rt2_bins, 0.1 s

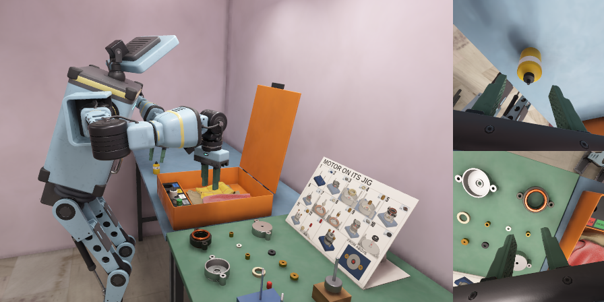R 424 -454 246, 0 -1 -100, -64 77 0, 36. L 222 313 84, -16 -24 -96, 84 -55 0, 62. Base. Camera 291 -1415 642, 18 94 -28, 98 -17 5

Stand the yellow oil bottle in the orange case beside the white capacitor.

0 128 128 128 128 128 128 172 128 128 123 128 128 128 119 128 128 128
